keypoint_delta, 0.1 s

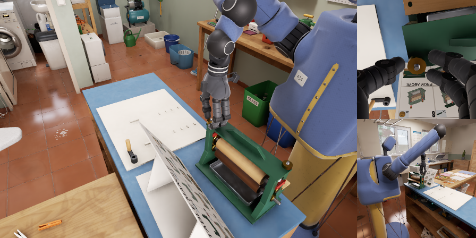R 113 485 611, -1 100 1, 37 1 -93, 31, tips 0 -28 177, 15 26 178, -15 26 178. Base. Camera 1595, 0 62 78, 100 0 0

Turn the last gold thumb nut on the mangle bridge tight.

R498500501480500491523500509t500500500m500500500 B500500500
